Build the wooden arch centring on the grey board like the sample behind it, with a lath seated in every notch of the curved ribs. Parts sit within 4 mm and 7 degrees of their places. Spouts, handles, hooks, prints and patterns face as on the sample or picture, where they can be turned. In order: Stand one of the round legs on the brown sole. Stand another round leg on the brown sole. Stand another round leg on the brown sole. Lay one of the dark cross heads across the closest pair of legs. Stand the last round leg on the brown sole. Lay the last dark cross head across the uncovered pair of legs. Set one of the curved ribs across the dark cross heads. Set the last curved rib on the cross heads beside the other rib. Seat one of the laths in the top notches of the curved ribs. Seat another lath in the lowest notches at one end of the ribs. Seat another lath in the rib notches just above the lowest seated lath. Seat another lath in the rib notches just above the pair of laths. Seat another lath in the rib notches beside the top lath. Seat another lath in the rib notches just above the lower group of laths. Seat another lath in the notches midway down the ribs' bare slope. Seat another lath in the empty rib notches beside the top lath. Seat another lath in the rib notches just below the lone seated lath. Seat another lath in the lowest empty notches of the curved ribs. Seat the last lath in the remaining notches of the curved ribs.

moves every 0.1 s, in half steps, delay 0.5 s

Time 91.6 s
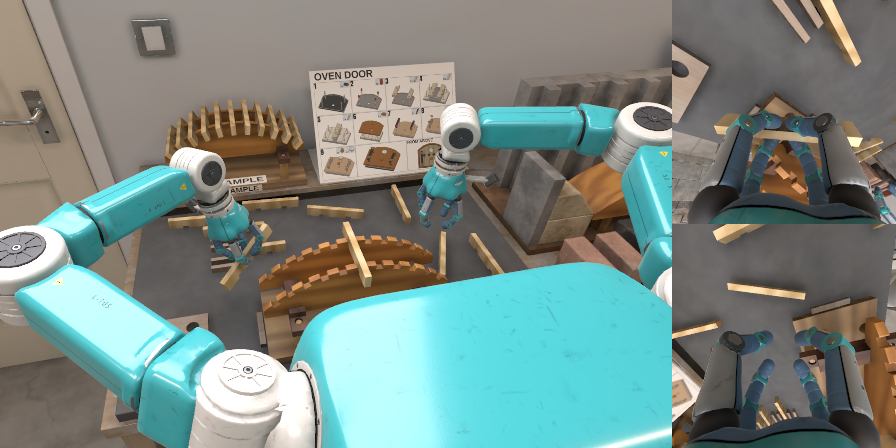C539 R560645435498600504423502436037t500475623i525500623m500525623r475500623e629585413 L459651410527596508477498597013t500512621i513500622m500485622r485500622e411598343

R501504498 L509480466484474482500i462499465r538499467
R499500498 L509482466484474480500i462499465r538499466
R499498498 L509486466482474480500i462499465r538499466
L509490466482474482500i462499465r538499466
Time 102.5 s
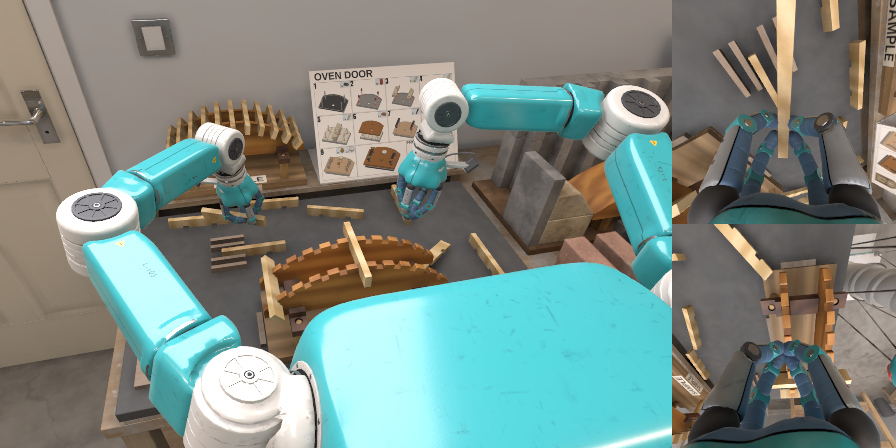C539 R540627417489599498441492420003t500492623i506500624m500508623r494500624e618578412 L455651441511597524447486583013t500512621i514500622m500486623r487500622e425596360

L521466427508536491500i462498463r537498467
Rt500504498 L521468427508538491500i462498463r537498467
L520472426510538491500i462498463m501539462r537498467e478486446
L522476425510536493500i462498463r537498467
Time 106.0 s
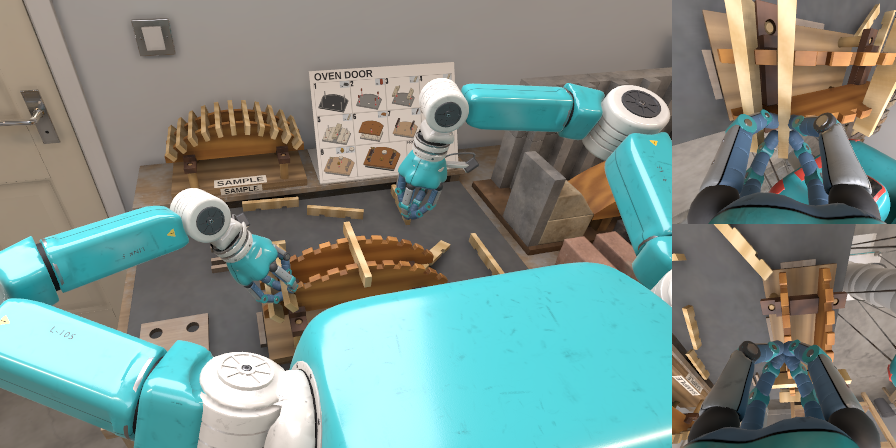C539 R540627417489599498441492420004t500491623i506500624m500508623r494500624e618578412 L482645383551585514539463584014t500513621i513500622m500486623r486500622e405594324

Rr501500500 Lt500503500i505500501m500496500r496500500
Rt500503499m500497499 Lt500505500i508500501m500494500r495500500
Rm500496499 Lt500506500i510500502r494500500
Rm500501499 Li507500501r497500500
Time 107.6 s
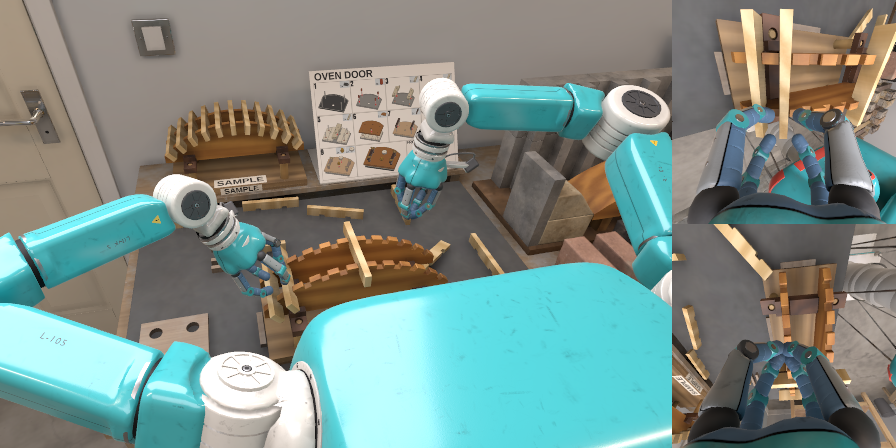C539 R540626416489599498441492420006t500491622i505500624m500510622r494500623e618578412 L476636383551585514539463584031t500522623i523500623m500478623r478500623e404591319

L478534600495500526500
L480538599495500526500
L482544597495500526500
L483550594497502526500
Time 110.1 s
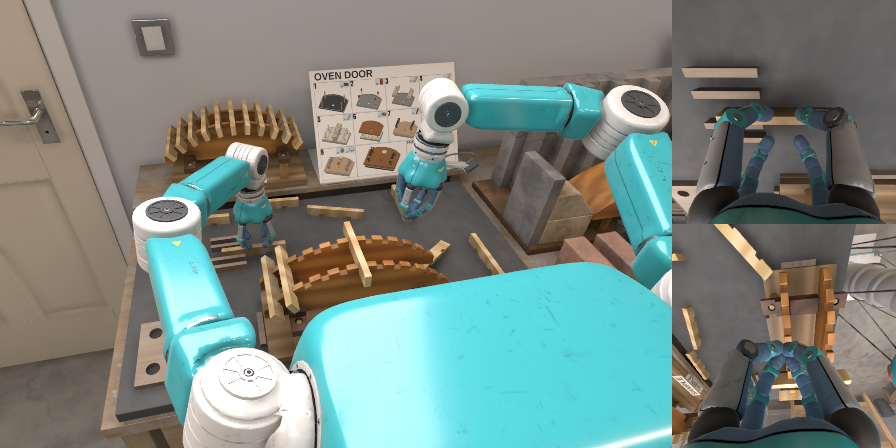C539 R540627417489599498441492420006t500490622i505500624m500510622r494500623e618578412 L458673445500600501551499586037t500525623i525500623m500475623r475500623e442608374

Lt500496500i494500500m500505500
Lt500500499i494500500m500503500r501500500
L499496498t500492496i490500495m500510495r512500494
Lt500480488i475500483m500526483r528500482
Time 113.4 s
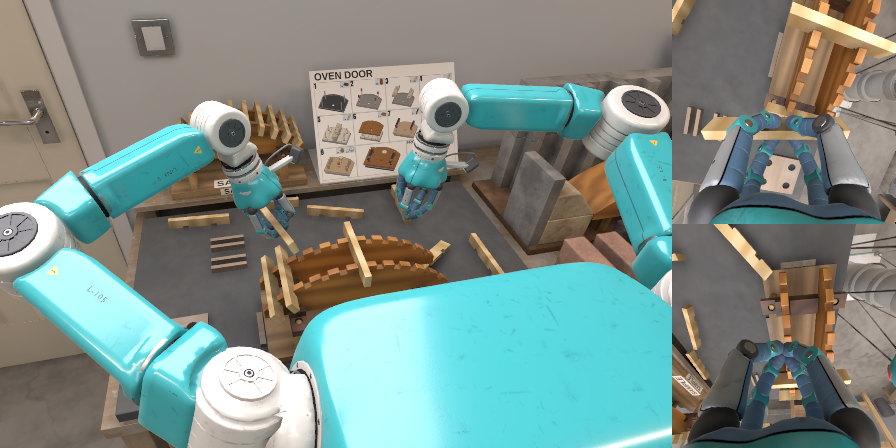C539 R540627417489599498441492420006t500490622i505500624m500510622r494500623e618578412 L478626402533594510591471470013t500512622i513500623m500486622r486500623e414590345

L509514493m499539464
L504504499500502500500m499539464
L502500499t499473480m499539464
Lm499539464
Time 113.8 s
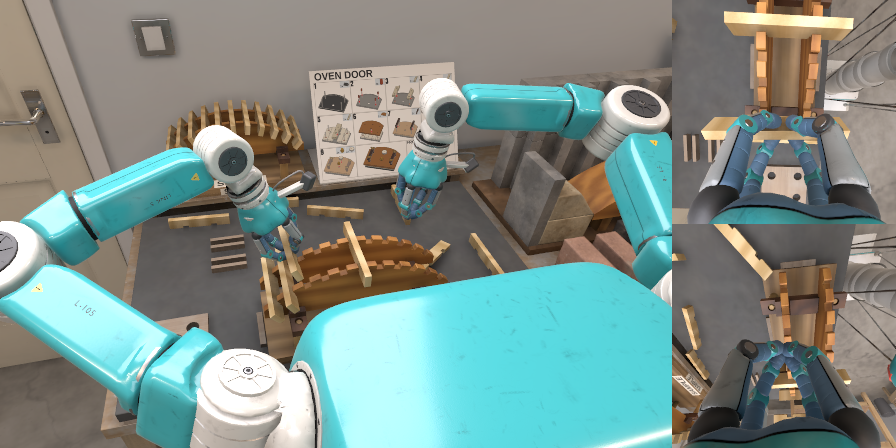C539 R540627417489599498441492420006t500490622i505500624m500510622r494500623e618578412 L484630392538592511581472449013t500512622i513500623m500486622r486500623e410593339

Lm499539464
Lm499539464
Lm499539463
Lt499473480m498539463
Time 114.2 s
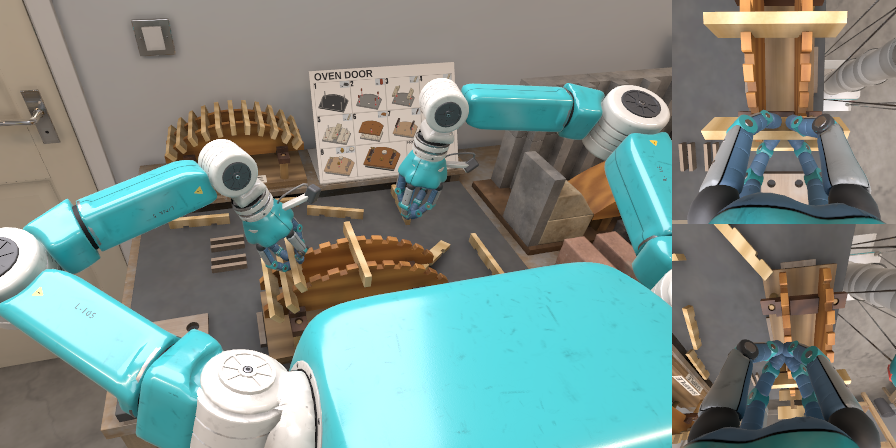C539 R540627417489599498441492420006t500490622i505500624m500510622r494500623e618578412 L485633391539591511580472446013t500512622i513500623m500486622r486500623e410595339

Lt499473480i462499463m498539463
Lt499473480i462499463m498539463r540499462
L504502499t499473480i462499463m498539463r540499462
L506510498t499473480i462499463m498539463r540499462
L508518500501498502500t499473480i462499463m498539463r540499462
L510522499t499473480i462499463m498539463r540499462
L512520499t499473480i462499463m498539463r540499462
L510516499t499473480i462499463m498539463r540499462
L509514502t499473480i462499463m498539463r540499462e504500507
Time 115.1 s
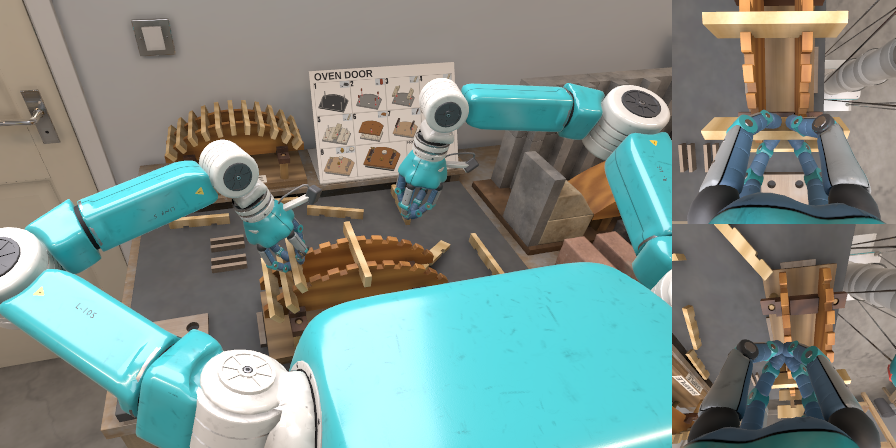C539 R540627417489599498441492420006t500490622i505500624m500510622r494500623e618578412 L486634391539591511580472446013t500512622i513500623m500486622r486500623e410595339

L506514500t499473480i462499463m498539463r540499462e504498505
L506510500t499473480i462499463m498539463r540499462e501504504
L504506499t499479486i468499474m498532474r533499474e501510504
Lt500492496i487500493m499513493r513500493e501506502
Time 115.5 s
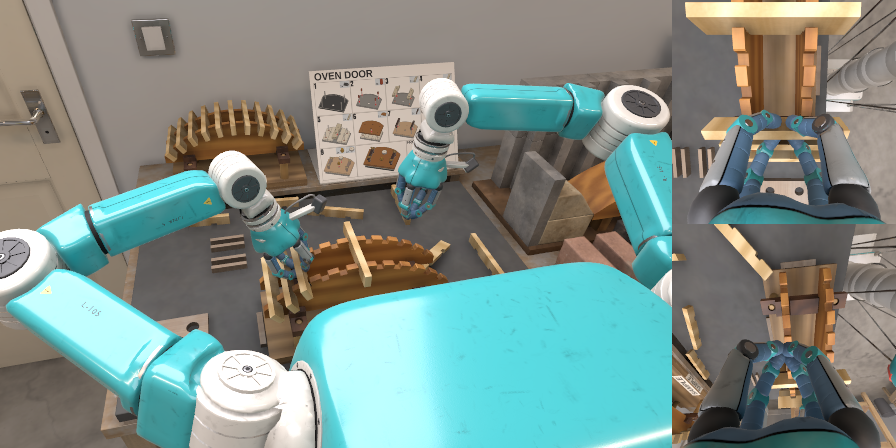C539 R540627417489599498441492420006t500490622i505500624m500510622r494500623e618578412 L488639391539592511580473447013t500512622i513500623m500486622r486500623e410597341

L499500498t500501500i501500500m500499500r499500500
Lt500502500i502500500m500498500r498500500
Lt500503500i503500500m500497500r497500500
Lt500503500i504500500m500496500r496500500
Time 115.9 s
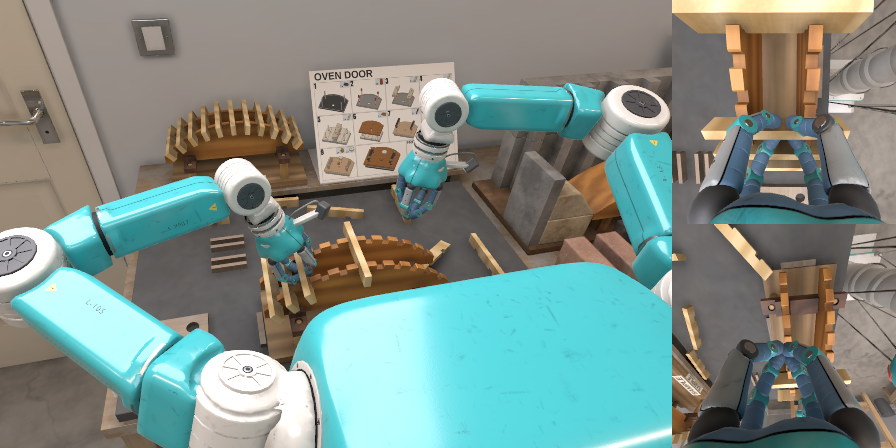C539 R540627416489599498441492420006t500490622i505500624m500510622r494500623e618578412 L489642391539592511580473447013t500512622i513500623m500486622r486500623e411598342

Lt500506500i507500500m500494500r494500500
Lt500507500i507500500r494500500
Lt500504500i504500500m500497500r494500500
Li501500500m500498501r494500501
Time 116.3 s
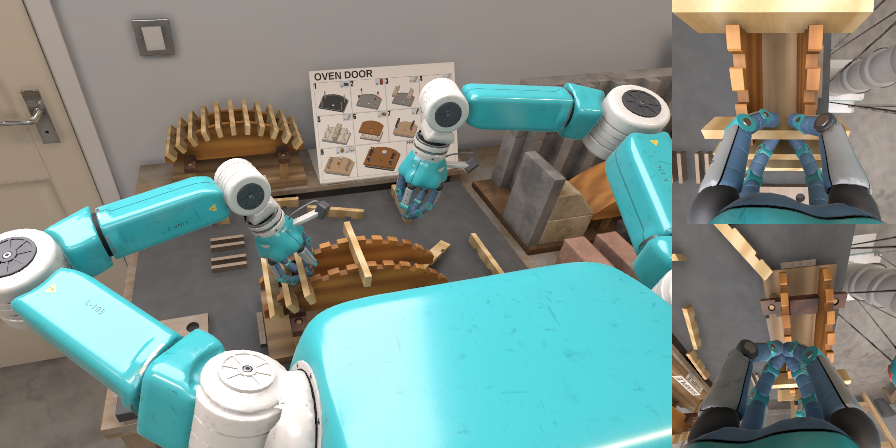C539 R540627417489599498441492420006t500490622i505500624m500510622r494500623e618578412 L489642391539592511580473447019t500515623i515500623m500483623r483500623e411598342

Lm500498501
hold
Lr496500501
L497492497
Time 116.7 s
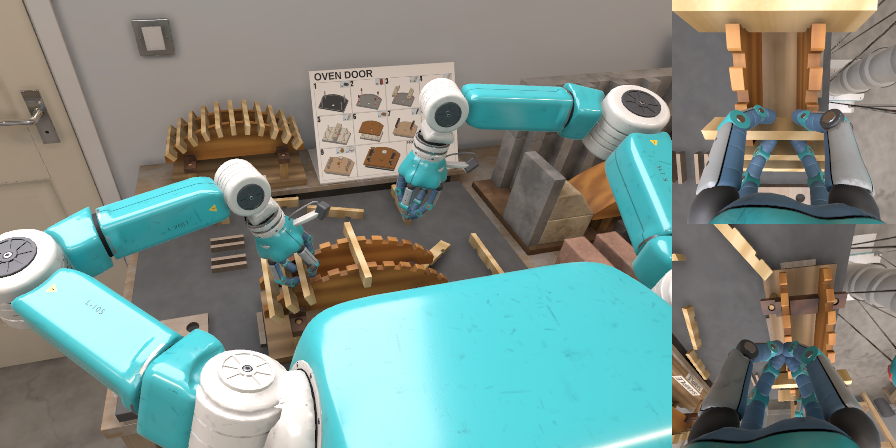C539 R540627417489599498441492420006t500490622i505500624m500510622r494500623e618578412 L489642391539592511580473447029t500522623i522500623m500479622r480500622e411598342

L495482495
L486462494r497500501
L473442493m500501500r500500501
L452430493501496502500r502500500
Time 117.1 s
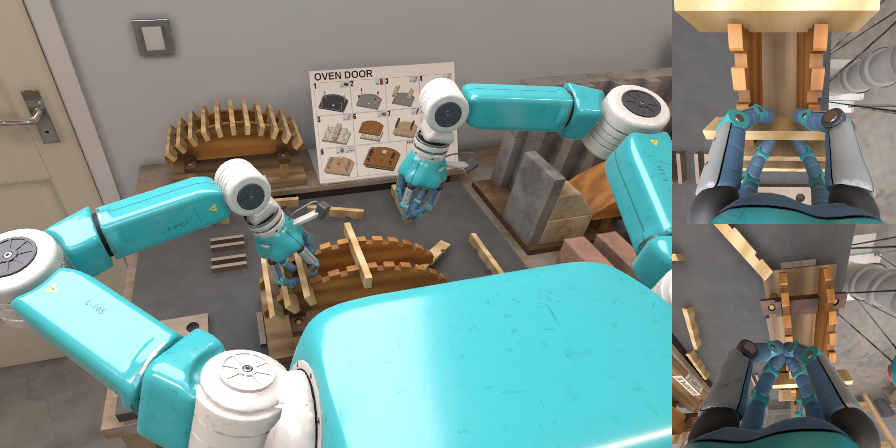C539 R540627417489599498441492420006t500490622i505500624m500510622r494500623e618578412 L489642391539592511580473447031t500522623i522500623m500478623r478500622e411598342

L433432492499492502500t500504501i504500501m500496500r499500500
L419450494495482504500t500504500i504500500
L413472496491472505500i504500500
L416486497491466507500
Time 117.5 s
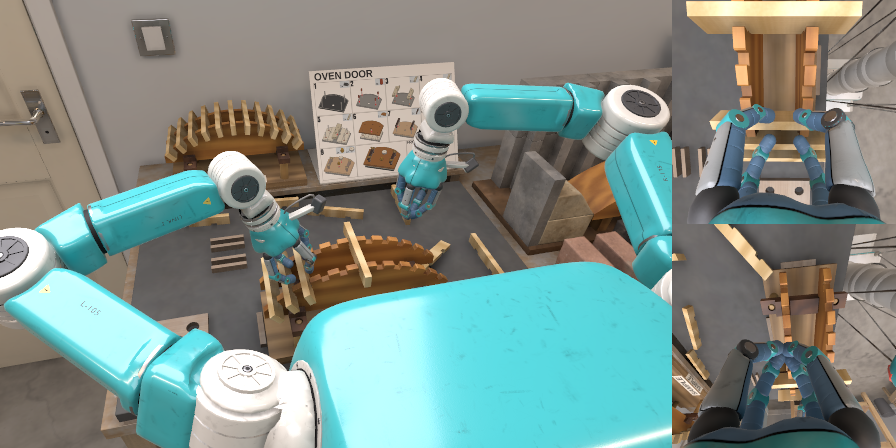C539 R540627417489599498441492420006t500490622i505500624m500510622r494500623e618578412 L487637391539592511580473447032t500522623i522500623m500477623r475500623e410597340

L420494498491464507500
L423502499491464507500
L423506501492464509500
L423510501494462508500
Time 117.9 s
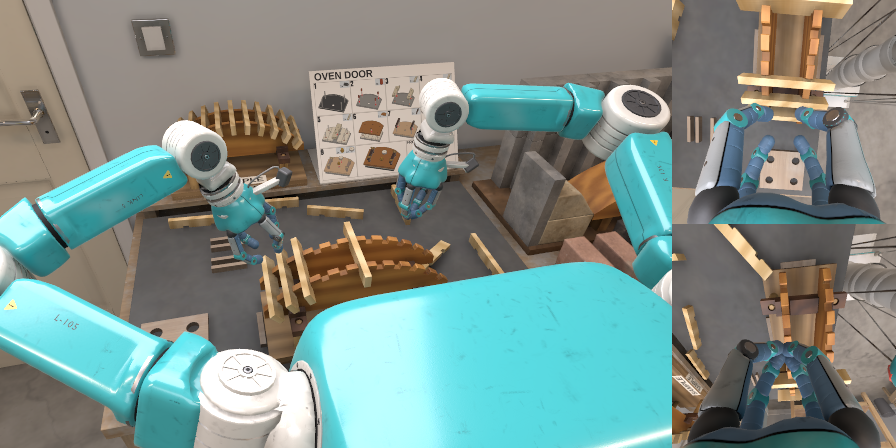C539 R540627416489599498441492420006t500490622i505500624m500510622r494500623e618578412 L472625390536593513586473456038t500526623i525500623m500475623r474500624e407590330

L425512500495462505500
L425514500495464505500
L425514500495464505500
L425516500498462507500
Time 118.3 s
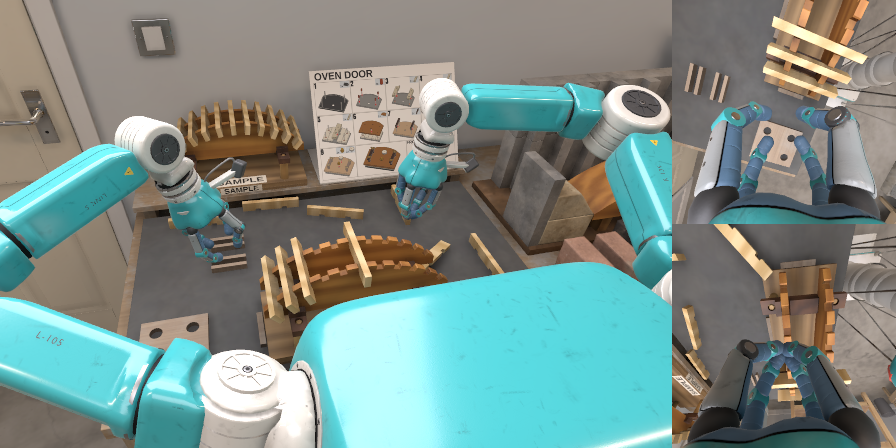C539 R540627417489599498441492420006t500490622i505500624m500510622r494500623e618578412 L454625390528595515595475482040t500526623i527500623m500474623r474500624e405588320

L425516500500462506500
L425518500499464504500
L428520502499464504500
L428520502499462504500
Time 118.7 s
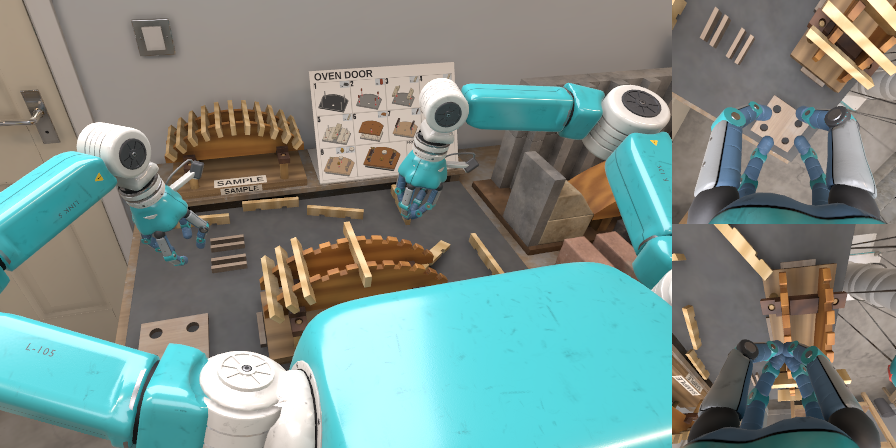C539 R540627416489599498441492420006t500490622i505500624m500510622r494500623e618578412 L437628390519597518597479510040t500526623i527500623m500473623r474500624e404587314

L428520502500462506500e502496491
L428522502502464506500
L428522502503464503500
L427524500503462503500
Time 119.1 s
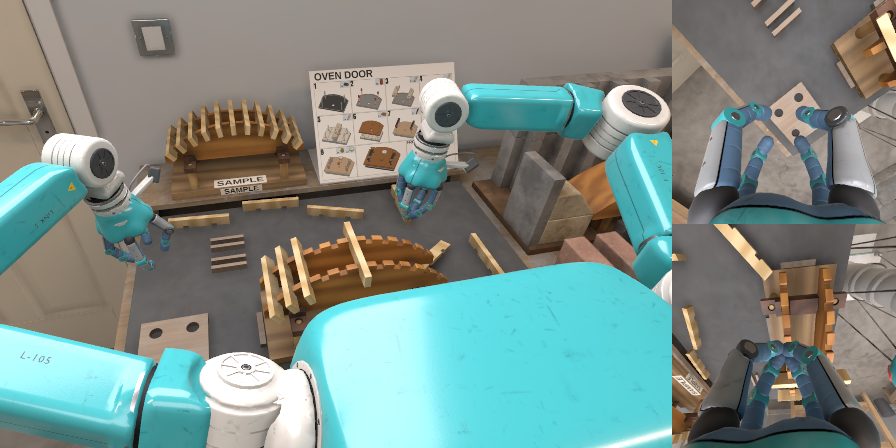C539 R540627416489599498441492420006t500490622i505500624m500510622r494500623e618578412 L420632391510597521591482537040t500526623i527500623m500473623r474500624e404587309

L428524502504462505500
L430526503505464505500
L428526504507464502500
L428526502507462502500
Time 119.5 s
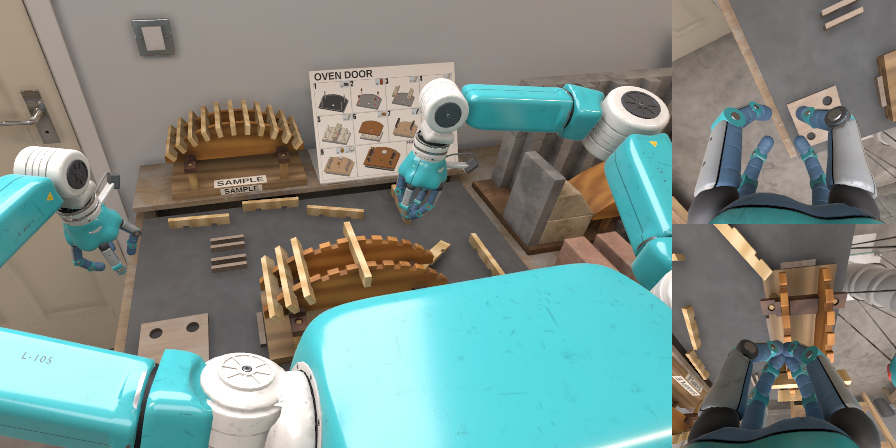C539 R540627417489599498441492420006t500490622i505500624m500510622r494500623e618578412 L404637392501597523578485561040t500526623i527500623m500473623r474500624e404587307

L430528501507462504500
L430528503507464504500
L430528503509464502500
L430530503509464502500
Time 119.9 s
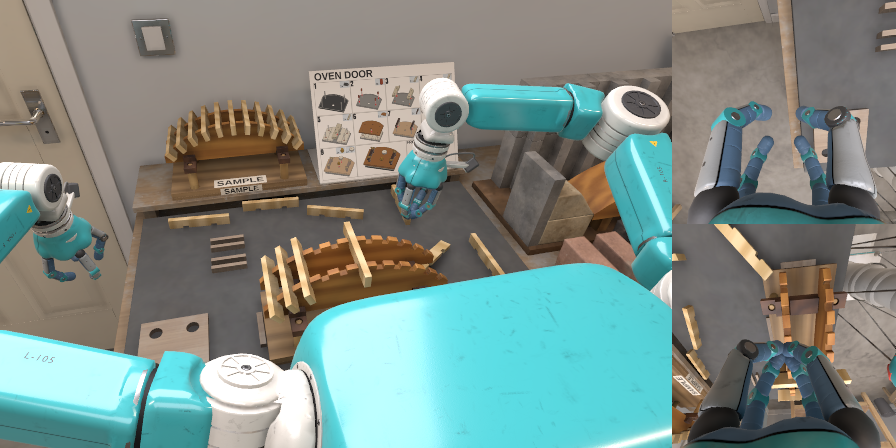C539 R540627417489599498441492420006t500490622i505500624m500510622r494500623e618578412 L388643392493597525559484579040t500526623i527500623m500473623r474500624e403589307

L432532503509466504500
L439532505509474504500
L447530505507482502500
L468520503502490501500
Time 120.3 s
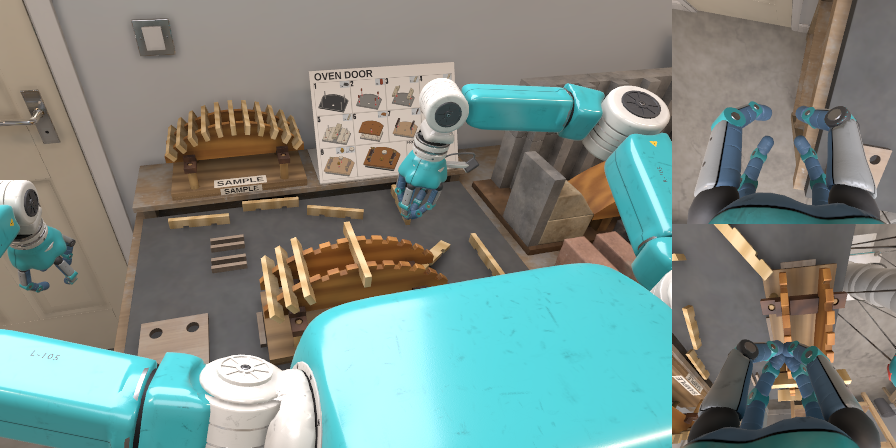C539 R540627417489599498441492420006t500490622i505500624m500510622r494500623e618578412 L373650393484595527535480592040t500526623i527500623m500473623r474500624e403592310

L485512500
L498504499
hold
hold
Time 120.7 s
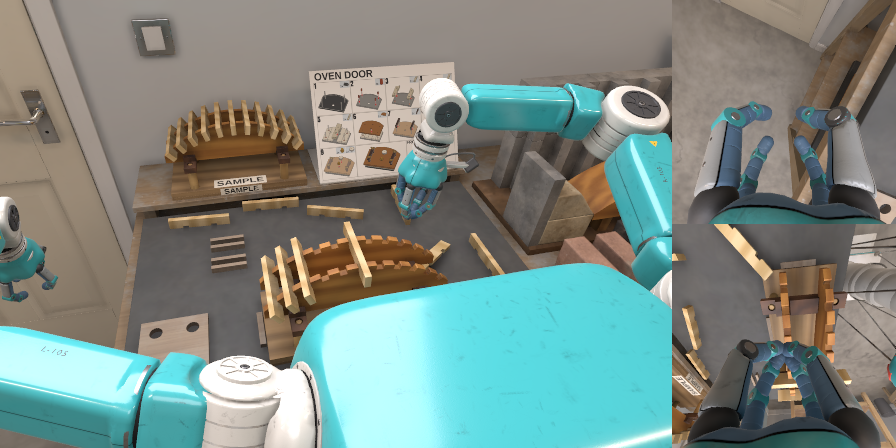C539 R540627417489599498441492420006t500490622i505500624m500510622r494500623e618578412 L358657394477593528514474596040t500526623i527500623m500473623r474500624e402597314

hold
hold
B496500500
B485500500
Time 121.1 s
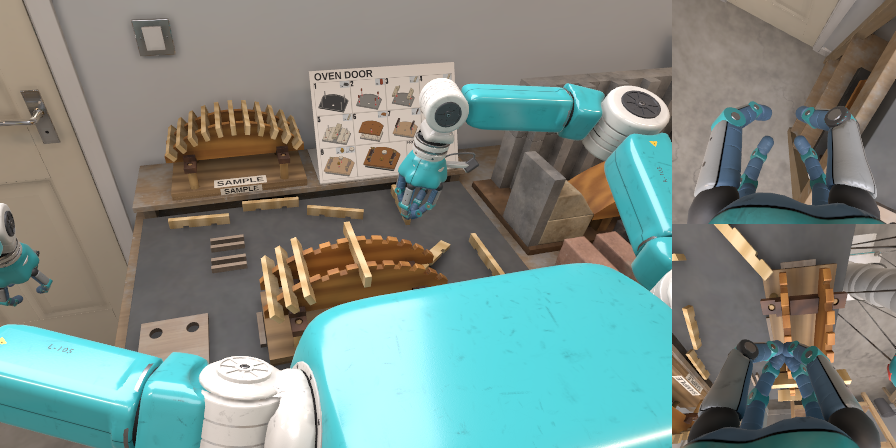C539 R540627417489599498441492420006t500490622i505500624m500510622r494500623e618578412 L355660395476593528511474596040t500526623i527500623m500473623r474500624e403600317

B470500500
B457500500
B449500500
B446500500
B446500500
B453500500
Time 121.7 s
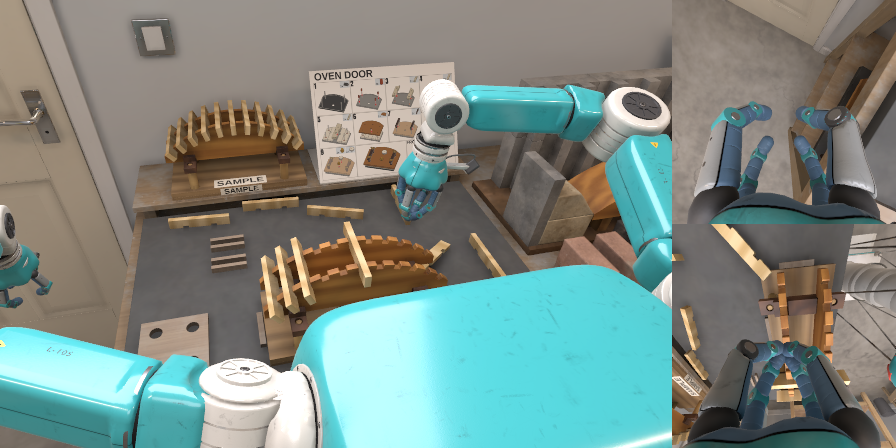C539 R541627415489599497441491420006t500490622i505500624m500510622r494500623e618578410 L356661393476593528511475596040t500526623i527500623m500473623r474500624e403600314

B464500500
B479500500
B493500497
B502500487
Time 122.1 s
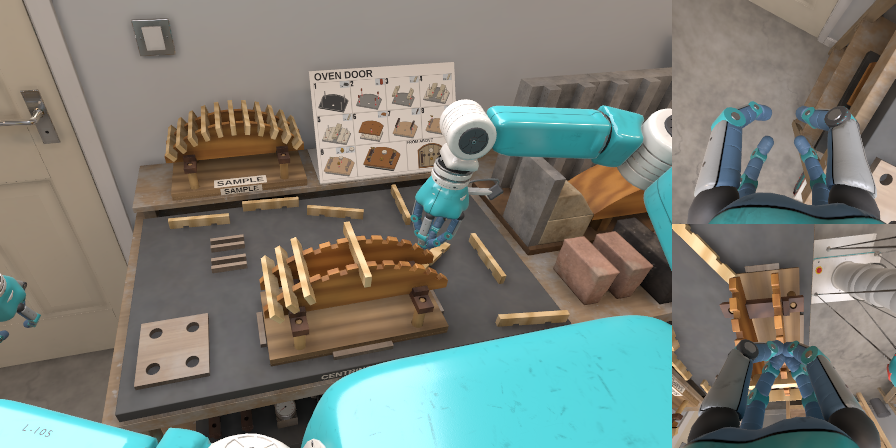C539 R546627394489599498441492420006t500490622i505500624m500510622r494500623e623578389 L361660372476593528511474596040t500526623i527500623m500473623r474500624e408600294

B507500471
L502496501 B510499457
R504498499 B513497447
L502498506 B516496439
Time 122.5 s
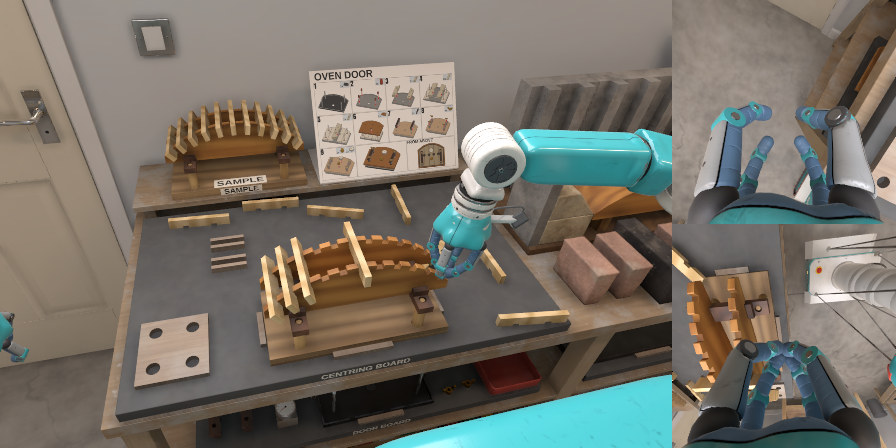C539 R550626378489599498441492420006t500490622i505500624m500510622r494500623e627578375 L364660356475593528511474596040t500526623i527500623m500473623r474500624e412600279

B518495433
L502498501 B519493435
B519490442
B518488451
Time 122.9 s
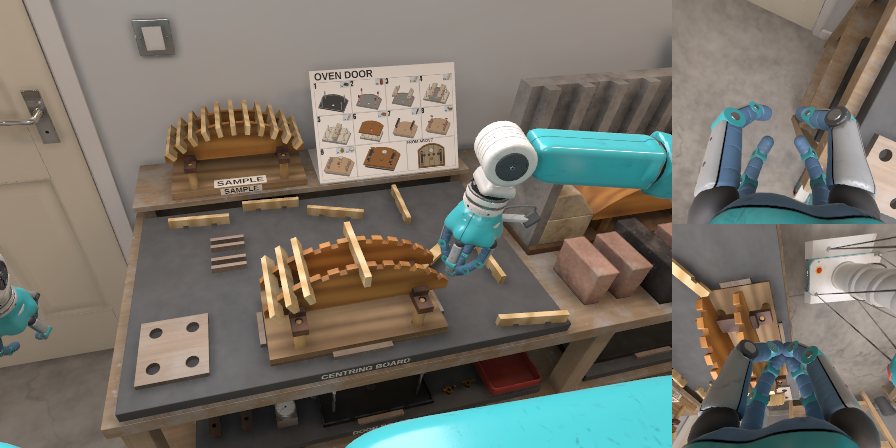C539 R556626381489599499435492424006t500490622i505500624m500510622r494500623e633578371 L370660373478593530518474595040t500526623i527500623m500473623r474500624e411600292

B516485459
L497498497 B515483467
B513481477
B511480491
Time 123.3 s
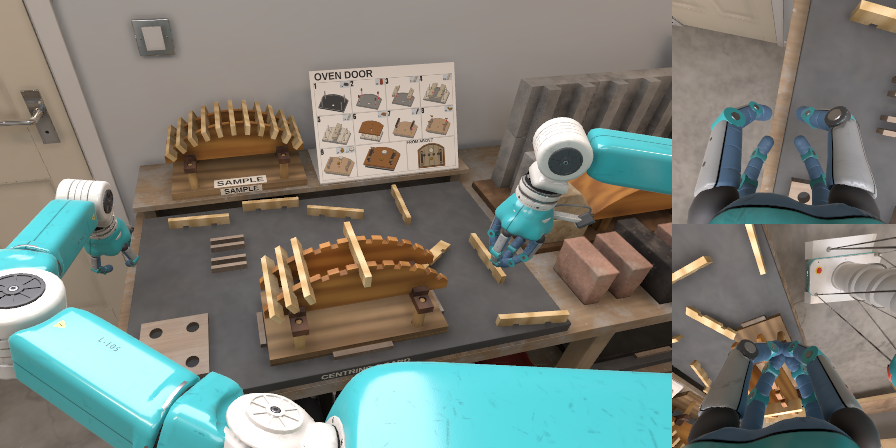C539 R578627386489599501419492441006t500490622i505500624m500510622r494500623e651578359 L395660422485593534540474588040t500526623i527500623m500473623r474500624e417600333

L495496495 B508479500
hold
hold
R498496499
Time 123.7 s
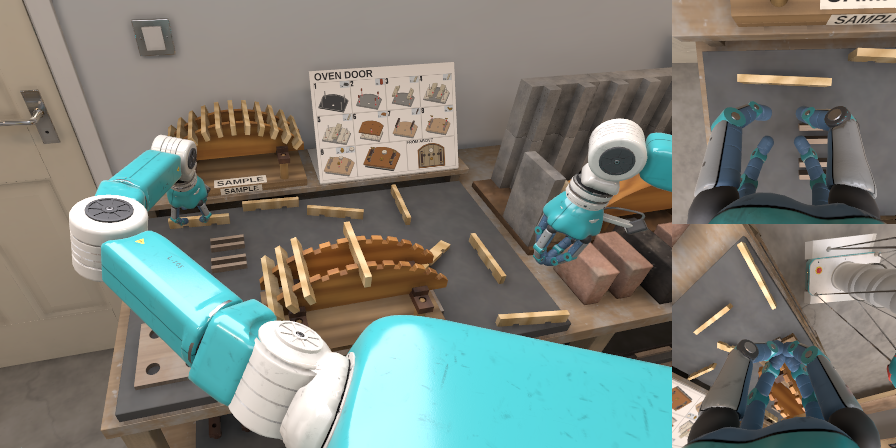C539 R597627387489599503410492458006t500490622i505500624m500510622r494500623e663578347 L424660457492593536556474579040t500526623i527500623m500473623r474500624e428600366

hold
hold
hold
R499492496 L503494497i499500499m500501499r501500499 B500500500
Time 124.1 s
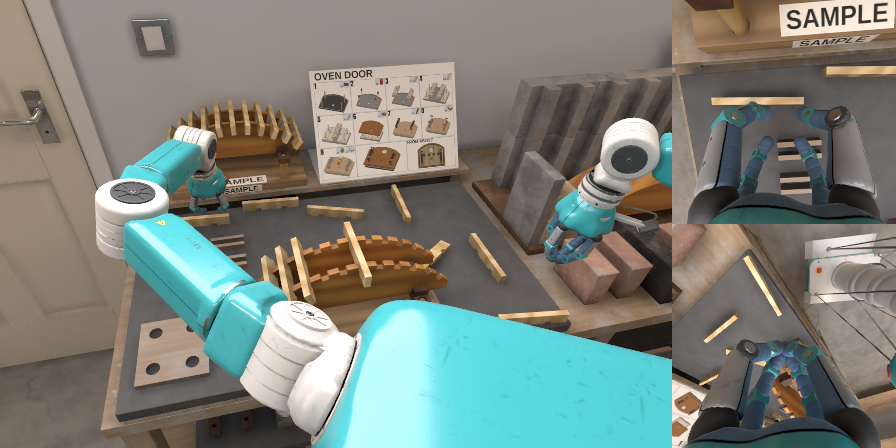C539 R600627389489599504409491460006t500490622i505500624m500510622r494500623e665578346 L429660463493593536558474577040t500526623i527500623m500473623r474500624e430600372

R498486494t500497500i500500498m500501499r499500499 L509490495i499500500m500501500
R495474476t500488501i511500500m500510501r489500501 L530484496
R489468460t500483501i519500500m500516501r482500501 L549480503500502500500
R483464440i518500501r483500501 L577484514496506501500
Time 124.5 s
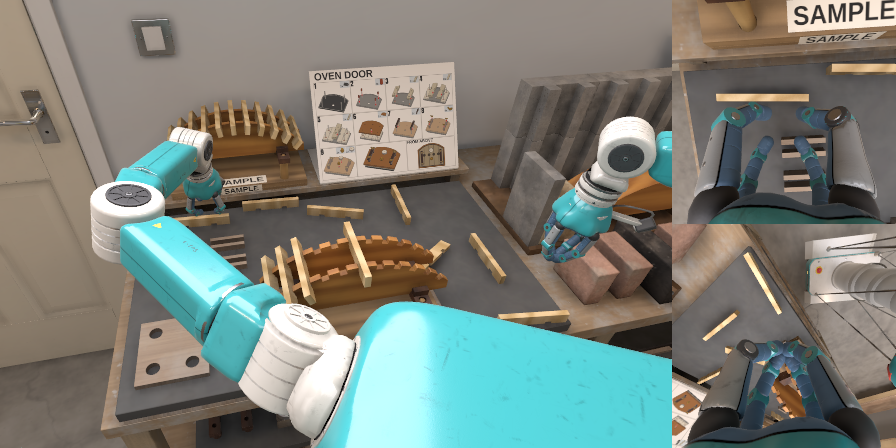C539 R599627389489599503409492460006t500490622i505500624m500510622r494500623e664578347 L428660462493593536558474578040t500526623i527500623m500473623r474500624e430600371

R478464421i512500500r489500500 L592486515496510499500
R477468411t500498500i506500500e506466477 L599490518496510499500
R476474409 L597492520494510500500
R474480408t500501500 L600494523494512500500
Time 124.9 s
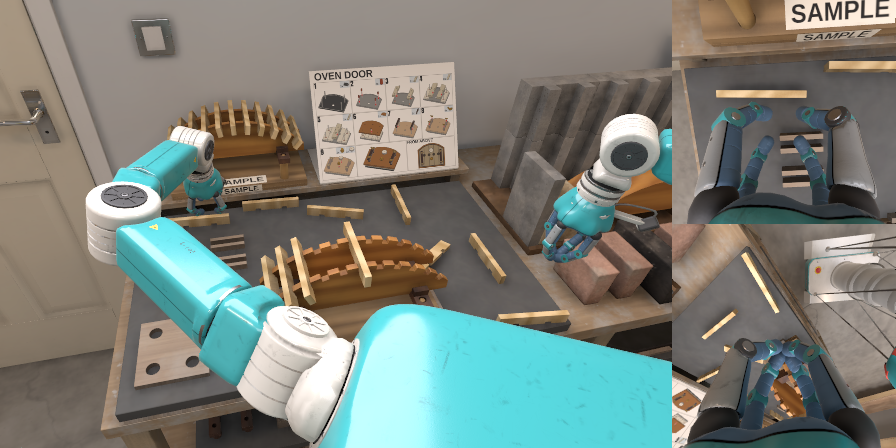C539 R598624387489599504409492460012t500486622i507500623m500512622r492500623e664577346 L430658461493593537557474578039t500526623i526500623m500474623r475500623e430599370

R475486413 L598496524496512499500
R480496429 L598496524496510499500
R485504448 L596498525496510499500
R492508471 L596500525496512499500
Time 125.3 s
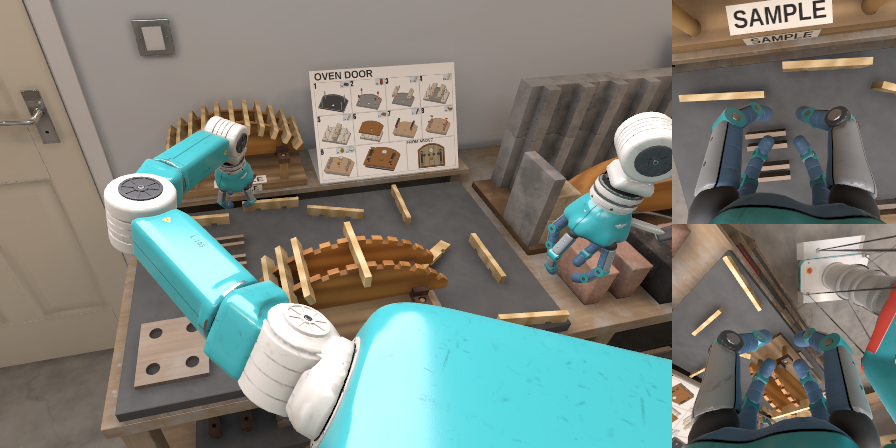C539 R594617372489599504409492460039t500473623i524500623m500525623r476500623e666571342 L449656465495594534562476575039t500526623i526500623m500474623r475500623e435600376

R497508488t500501500m500499500e498496499 L598502524496512499500
L596504525496510499500
L590506522496510499500
L574510518498508499500
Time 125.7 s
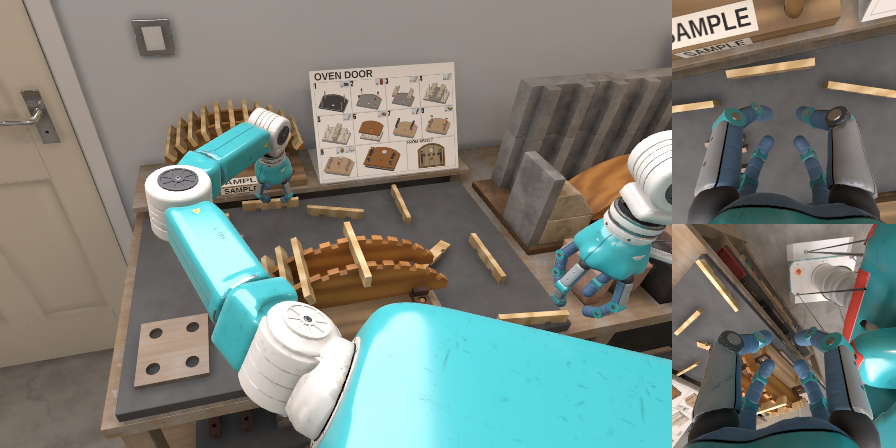C539 R589615354489599504409492460039t500474623i525500623m500526623r475500623e665566340 L470656470498595530568479570039t500526623i526500623m500474623r475500623e446602386

L554512514498506501500
L529510506
L511506501
L500502500
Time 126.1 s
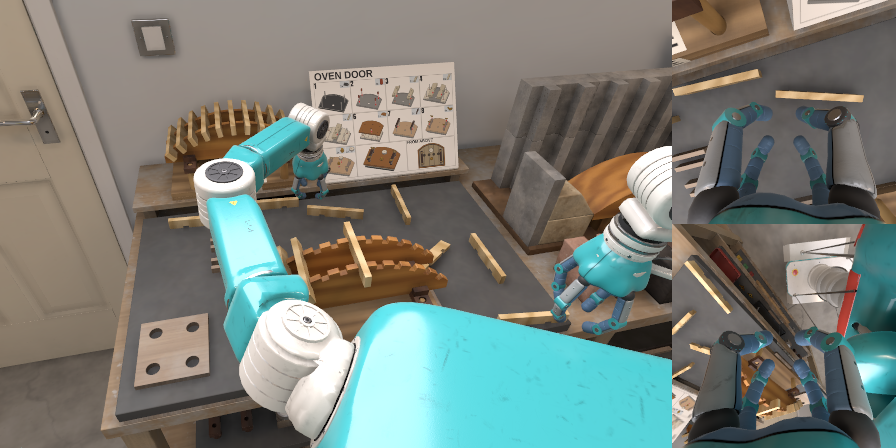C539 R588617351489599504409492460037t500475623i525500623m500525623r475500623e665565339 L492657476501596527573481565039t500526623i526500623m500474623r475500623e462604395

hold
hold
L497498497
R498498499
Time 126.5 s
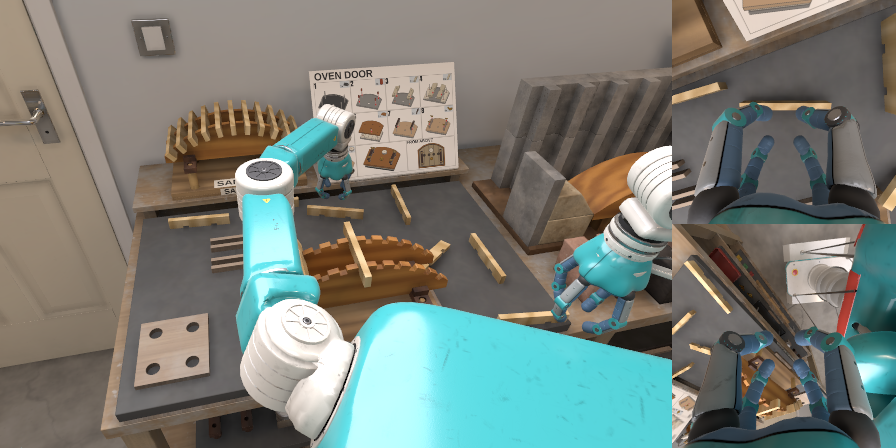C539 R588617351489599504409491460037t500475623i525500623m500525623r475500623e665565339 L504660479502597524576483562039t500526623i526500623m500474623r475500623e475607399

hold
hold
hold
L500504500
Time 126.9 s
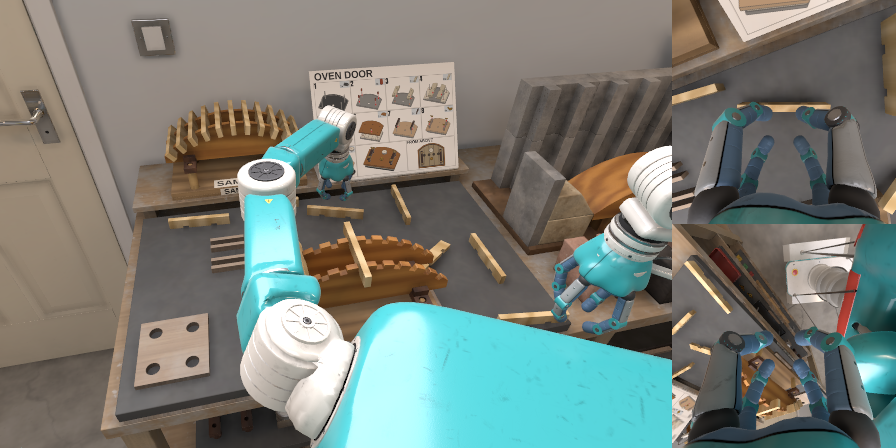C539 R588617351489599504409491460037t500475623i525500623m500525623r475500623e665565339 L504661480502597525576483562039t500526623i526500623m500474623r475500623e475607399

L501516502
L500538506502500499500
L501556510
L500560508
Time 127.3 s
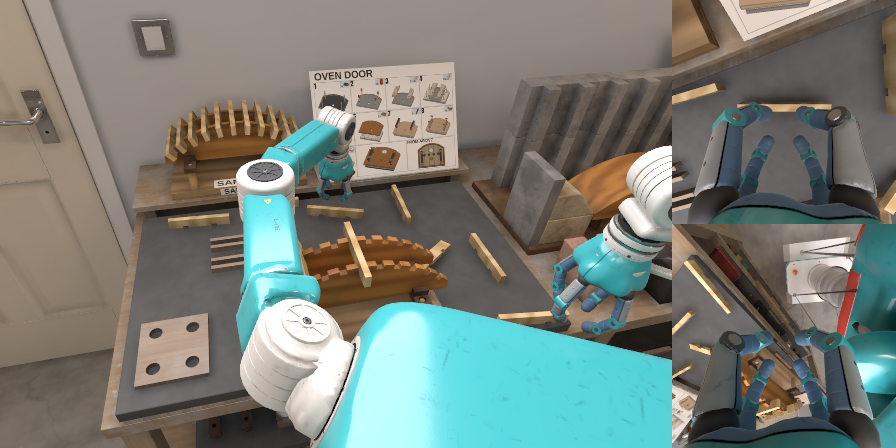C539 R588617351489599504409491460037t500475623i525500623m500525623r475500623e665565339 L504661479502597525576482562039t500526623i526500623m500474623r475500623e475607399

L501550504t500497500i496500500m500504500r503500500
L498534501t500496500i495500500m500505500r504500500
L498518499i495500500m500505500
L499508498t500496501i495500500m500506500r504500501
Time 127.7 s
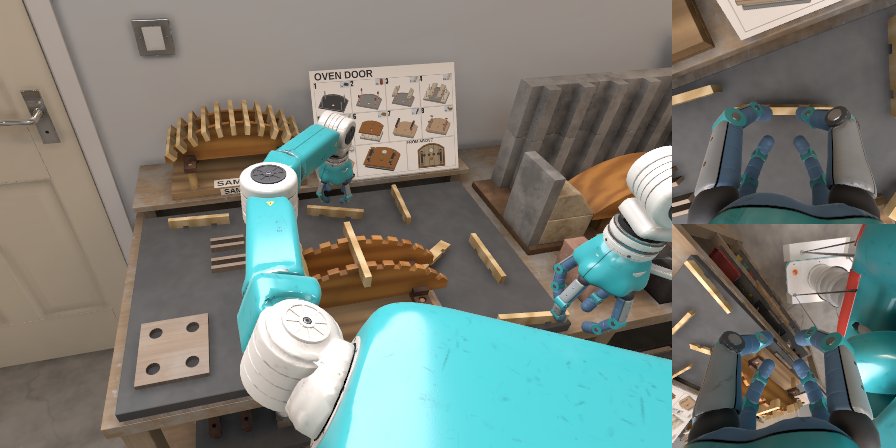C539 R588617351489599504409491460037t500475623i525500623m500525623r475500623e665565339 L504665480502597525576482562039t500526623i526500623m500474623r475500623e476609399

Lt500496501i495500500m500505500r504500501
Lt500495500i495500500m500506500r504500500
Lt500494500i495500500m500506500r506500500
Lt500494500i497500500m500504500r506500500
